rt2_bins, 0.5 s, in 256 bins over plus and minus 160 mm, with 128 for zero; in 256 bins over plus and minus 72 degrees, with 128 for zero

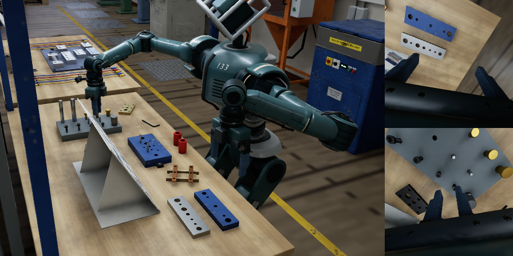R 473 -382 107, 0 1 -100, -59 -81 -1, 26. L 287 401 239, 0 0 -100, -18 98 0, 110. Base. Camera 821 1221 809, -41 -80 -43, -90 44 4

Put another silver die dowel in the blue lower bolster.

0 149 93 115 128 128 137 196 128 128 128 128 128 128 0 128 128 128
